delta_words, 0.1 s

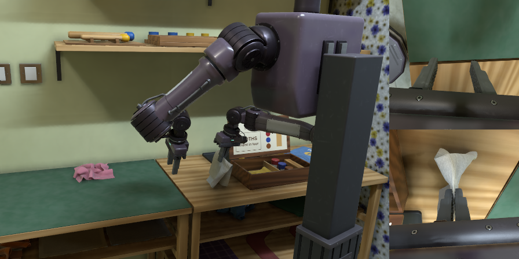R 135 540 1484, -23 96 15, -81 -10 -58, 3. L -66 519 1323, -13 96 27, -35 -30 89, 50. Base. Camera 662, 1 27 96, 100 -4 0

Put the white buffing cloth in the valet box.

R right 23 up 7 away 13 tipaway 2 ccw 4 open 1 L right 0 B500500500
